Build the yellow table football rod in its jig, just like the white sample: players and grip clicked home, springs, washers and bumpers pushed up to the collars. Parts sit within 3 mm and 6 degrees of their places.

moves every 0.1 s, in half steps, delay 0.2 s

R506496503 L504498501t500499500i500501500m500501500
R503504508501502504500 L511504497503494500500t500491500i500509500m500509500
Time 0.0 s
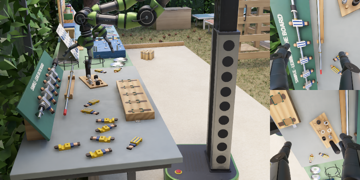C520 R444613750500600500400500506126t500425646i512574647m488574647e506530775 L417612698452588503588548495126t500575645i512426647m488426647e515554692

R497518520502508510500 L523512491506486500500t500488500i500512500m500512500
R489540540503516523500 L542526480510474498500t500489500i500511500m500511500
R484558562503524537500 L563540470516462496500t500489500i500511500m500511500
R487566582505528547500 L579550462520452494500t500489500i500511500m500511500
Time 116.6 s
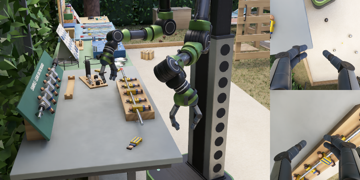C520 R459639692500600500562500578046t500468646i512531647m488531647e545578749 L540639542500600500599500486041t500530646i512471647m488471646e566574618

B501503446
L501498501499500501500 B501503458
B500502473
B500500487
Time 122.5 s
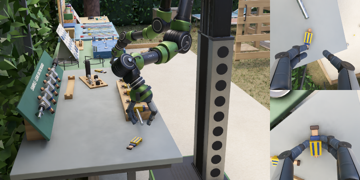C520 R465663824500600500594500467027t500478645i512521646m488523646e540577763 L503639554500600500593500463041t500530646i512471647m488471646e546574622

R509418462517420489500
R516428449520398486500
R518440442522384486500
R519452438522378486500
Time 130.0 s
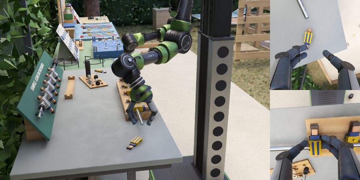C520 R487649735501600500518500402038t500472646i512526647m488527647e564577760 L503639553500600500593500463041t500530646i512471647m488471646e546574622

R471484536501506501500
R471496533
R479506524
R490514513
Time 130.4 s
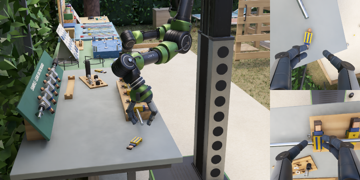C520 R484645738500600500516500401038t500472646i512527647m488527647e563577759 L503639553500600500593500463041t500530646i512471647m488471646e546574622

R497518506
R500518503
R500522503
R500522503
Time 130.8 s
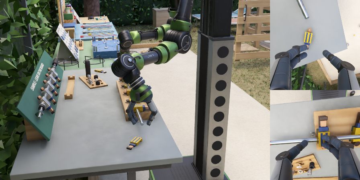C520 R481646741500600500515500401038t500472646i512527646m488527647e562578757 L503639553500600500593500463041t500530646i512471647m488471646e546574622

hold
hold
Ri500502502
R500518506i500503502
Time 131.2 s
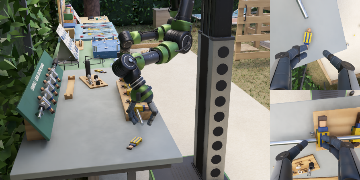C520 R481647740500600499515499401037t500472646i512525645m488526645e562578757 L503639553500600500593500463041t500530646i512471647m488471646e546574622

Rm500502502
Ri500503503
Ri500504503m500502503
hold
R501512504i500504503m500503503 L493504504500502500500t500502499i500498500m500498500
R501498504 L483516509500508500500
R499474504503502506500i500505503 L468532513500516500500t500502500m500498500
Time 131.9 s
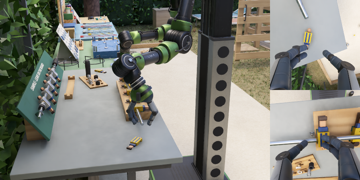C520 R481647740500600499516499401037t500472646i512526646m488526646e562578757 L503639553500600500593500463041t500530646i512471647m488471646e546574622

R497442503502502516500 L455550517500524500500
R493416501499502533500i500501500m500501500 L455560517500526500500
R493404501495500548500i500498498m500498498 L469562514500520500500
R493410501494500552500i500497498 L483554509
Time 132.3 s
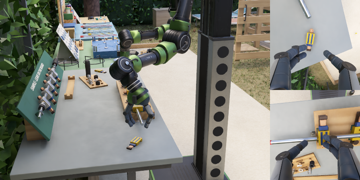C520 R481644741498600499515500401041t500472646i512530649m488529648e564578758 L499643555500600500590500457046t500532645i512470647m488470646e545574622

R492422503493500547500 L494542506
R492440503495500534500 L499528504
R492458503495500523500
R493474501497500514500
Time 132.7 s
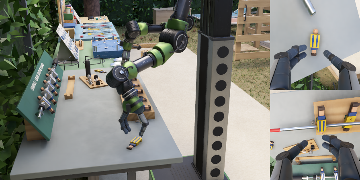C520 R479629741473596497515501401038t500472646i512527647m488527647e574575764 L495652556500600500586500449046t500532646i512469647m488469646e541572621

hold
R501492501
hold
hold
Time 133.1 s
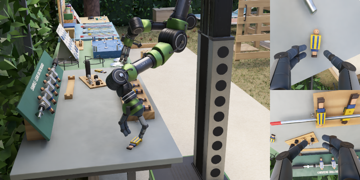C520 R477624741463593495514501401038t500472646i512527647m488527646e577574766 L494654556500600500586500449046t500532646i512469647m488469646e541572620

R501500501
hold
hold
hold
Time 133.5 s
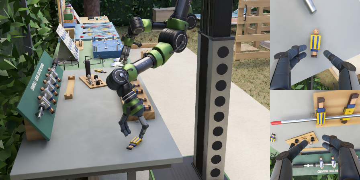C520 R477624741463593495514501401038t500472646i512527647m488527646e577574766 L495654556500600500586500449046t500532646i512469647m488469646e541572620

L500512500
L500526497500498500500
L499538499
L500540500
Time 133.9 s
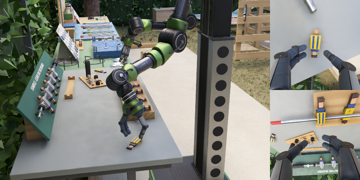C520 R477624741463593495514501401038t500472646i512527647m488527646e577574766 L494655556500600500586500449046t500532646i512469647m488469646e541572620

L501536501
L501528501
L501518501
hold
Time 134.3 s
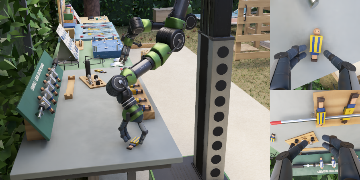C520 R477624741463593495514501401038t500472646i512527647m488527646e577574766 L494661556500600500586500450046t500532646i512469647m488469646e538570618

L501502501
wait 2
Lt500496500i500504500m500504500
Lt500488500i500512500m500512500
Lt500488500i500512500
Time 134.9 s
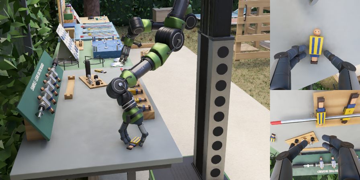C520 R477624741463593495514501401038t500472646i512527647m488527646e577574766 L494663556500600500586500450046t500532646i512469647m488469646e537570617

Lt500497499i500502500m500502500
Lt500495498i500504499m500503499
Lt500492497i500506498m500504498
L501496501i500507498
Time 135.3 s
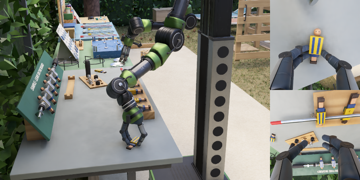C520 R477624741463593495514501401038t500472646i512527647m488527646e577574766 L494663556500600500586500450029t500523646i512477647m488479647e537570617

L501482501t500493498i500508498m500505499
L500462503500496503500
L486434517499478513500
L471416536497456523500
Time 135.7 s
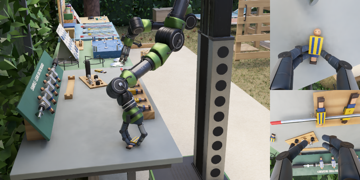C520 R477624741463593495514501401038t500472646i512527647m488527646e577574766 L494663556500600500586500450027t500522645i512477647m488479646e537570617

L461414565496432535500
L460424590496414544500
L472440612498404548500
L486452626499400550500
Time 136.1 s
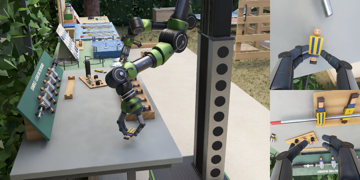C520 R477624741463593495514501401038t500472646i512527647m488527646e577574766 L491653559493600498592506462026t500522645i512477647m488479646e542573622

L500462634502398547500
L513468638506400542500
L520470640512402534500
L526470640519404524500
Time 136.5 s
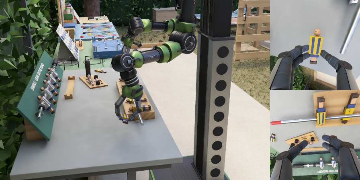C520 R477624741463593495514501401038t500472646i512527647m488527646e577574766 L486643578469594484593533517026t500522645i512477647m488479646e556578635

L527470641524406515500
L531472643530408507500
L531476645535410498500
L534480648541412490500
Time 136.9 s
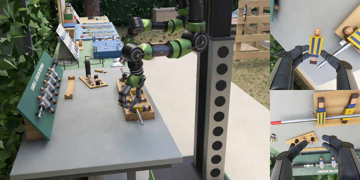C520 R477624741463593495514501401038t500472646i512527647m488527646e577574766 L488638599466590472565544562026t500522645i512477647m488479646e571578646

L534488651545414483500
L536496652548416480500
L534512645546422478500
L530526630542432480500
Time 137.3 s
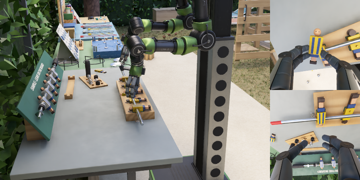C520 R477624741463593495514501401038t500472646i512527647m488527646e577574766 L493635622482596477528527592026t500522645i512477647m488479646e580577648

L522542600532450484500
L516550566521470490500
L509548537511484494500
L506540520
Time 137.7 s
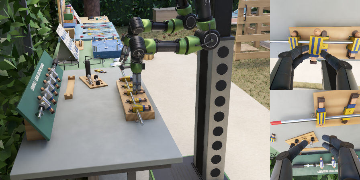C520 R477624741463593495514501401038t500472646i512527647m488527646e577574766 L498638643498600495492505600026t500522645i512477647m488479646e585577647

hold
L501512504
hold
hold
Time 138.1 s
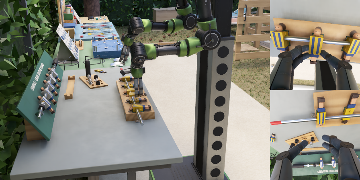C520 R477624741463593495514501401038t500472646i512527647m488527646e577574766 L499645648501600499486501599026t500522645i512477647m488479646e585576647

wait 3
L500500500
Li500509497m500505498
hold
hold
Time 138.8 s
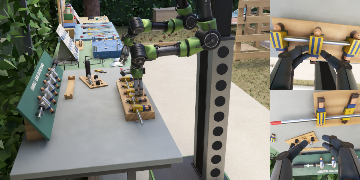C520 R477624741463593495514501401038t500472646i512527647m488527646e577574766 L499645648501600500485500599026t500522645i512477647m488479646e585577647

L500504503499496499500
L499508507497494497500
L500512508497494497500
L501514507
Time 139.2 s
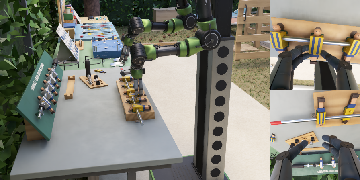C520 R477624741463593495514501401038t500472646i512527647m488527646e577574766 L499645648501600500485501599026t500522645i512478646m488480646e585577647

L501514504
L501512501
L501510501
L501508499
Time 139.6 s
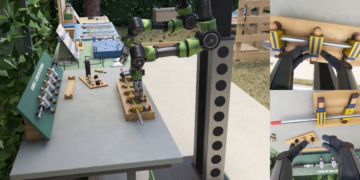C520 R477624741463593495514501401038t500472646i512527647m488527646e577574766 L499648649502600498483502598026t500522645i512478646m488480646e585577646

L500506500
hold
L500502500
hold
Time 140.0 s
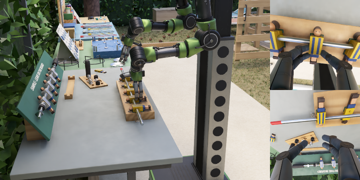C520 R477624741463593495514501401038t500472646i512527647m488527646e577574766 L499649649502600498482502598026t500522645i512478646m488480646e585577646

hold
Lt500497500i500504499m500502500
Lt500499500i500500501m500501500
Lt500501500i500498500m500498500
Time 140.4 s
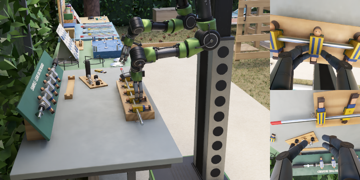C520 R477624741463593495514501401038t500472646i512527647m488527646e577574766 L499650649502600498483502598026t500522645i512478646m488480646e585577646

Lt500502500i500497500m500497500
Lt500503500m500497500
Li500498500
Lt500502500m500497500
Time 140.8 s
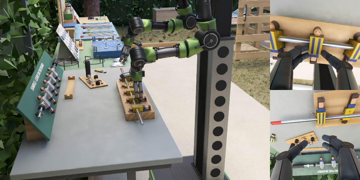C520 R477624741463593495514501401038t500472646i512527647m488527646e577574766 L499650649502600498483502598031t500524645i512475647m488477646e584577646

Lt500502500i500499500
L503494500i500499500
L503482500m500498501
L497474506
L487472516501502501500
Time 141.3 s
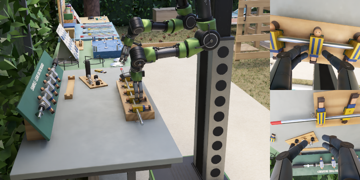C520 R477624741463593495514501401038t500472646i512527647m488527646e577574766 L499649649502600498483502598036t500527645i512474647m488474646e584577646

L476478524503504503500
L468486533503506506500
L471496530
L480506523
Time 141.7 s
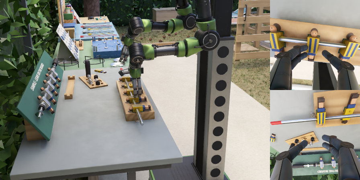C520 R477624741463593495514501401038t500472646i512527647m488527646e577574766 L497645652501600499484501599038t500528645i512473647m488473647e584577645

L492514511501502501500
L496518504
L500518500
L500522500
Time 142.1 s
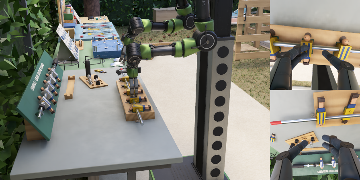C520 R477624741463593495514501401038t500472646i512527647m488527646e577574766 L493646655500600499485500599038t500528645i512473647m488473647e581577644

L500522500
L500522500i500499501
hold
hold
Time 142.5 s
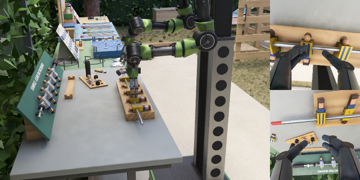C520 R478623741463593495514501401038t500472646i512527647m488527646e577574766 L493647655499600499486501599038t500528645i512474646m488473646e581577644

hold
R490506513492522500500t500496500i500504500m500504500 L500500500
R481514528483546500500 L496478501i500498502
R467522548473574502500 L476444507m500500502
R460528564466594503500 L449410512i500500501m500501501
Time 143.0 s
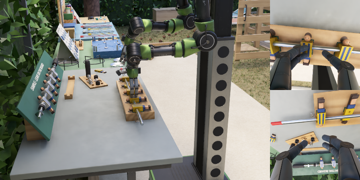C520 R478624741463593495514500401038t500472646i512527647m488527646e577574766 L493647655500600498485502599037t500528645i512474646m488473645e581577644

R458532574462608505500 L415394521i500501500m500501500
R457532578460614506500 L389394528i500501499
R456532580459616508500 L372400534m500500499
R454530581460616509500 L362404535
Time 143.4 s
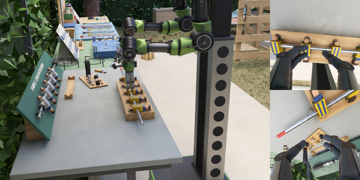C520 R472627748460592497475486404046t500468646i512531647m488531647e572576758 L489638656499600500486500599038t500528645i512472648m488473647e576578644

R454528581461616512500 L365408535
R454526581462616513500 L373414533
R456520580462616513500 L393426529
R456514580463616515500 L415440524
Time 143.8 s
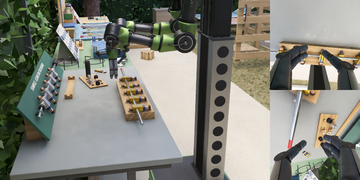C520 R464633762455589504422463449046t500468646i512531647m488531647e561578753 L466621662500600500486500599038t500528645i512473647m488473647e554578643

R456508580465618510500 L439456516
R456502580466618509500 L462470510
R456492580465618505500 L479482504
R454484581465618502500
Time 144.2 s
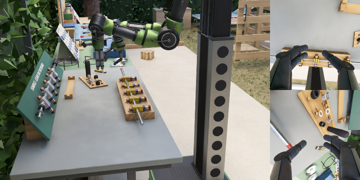C520 R456636775455588515413453513046t500468646i512531647m488531647e551578752 L450611666500600500486500599038t500528645i512473647m488473646e537574644

R456476583463618498500
R454470584463618495500
R456464585463616492500
R457460587462616491500
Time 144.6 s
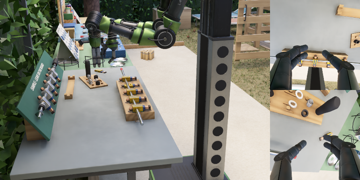C520 R450635787464590523437458565046t500468646i512531647m488531647e538578757 L447609667500600500486500599038t500528645i512473647m488473646e534573645

R459456588460616489500
R460454587460614489500
R463456581463606489500
R467460571467596490500
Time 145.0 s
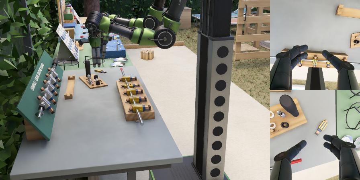C520 R443630800483596521489477597046t500468646i512531647m488531647e525574767 L447609667500600500486500599038t500528645i512473647m488473646e534573645

R475466554473574493500
R482474538480554495500
R490484521489532497500
hold
